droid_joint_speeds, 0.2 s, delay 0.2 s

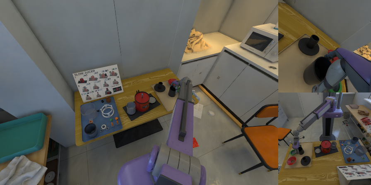R joints 44 75 217 29 -48 -51, 652 -464 819, 0 0 -100, 99 -13 0, 93, tips 15 -8 122, 24 102 120, 6 103 123, -8 31 78, -18 32 70. Torso joints 694. Base. Head -20 49. Camera 29 142 1672, 62 -23 -75, -35 -94 0

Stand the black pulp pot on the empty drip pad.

[-0.01, 0.00, 0.002, 0.00, 0.00, 0.01, 0.00, 0.000, 0.008, 0.000, 0.000, -0.008, 0.002, 0.000, -0.006, 0.000, 0.000, 0.000, 0.000, 0.000, 0.000, 0.000, 0.000, 0.000, 0.000, 0.00, 0.00, 0.00]
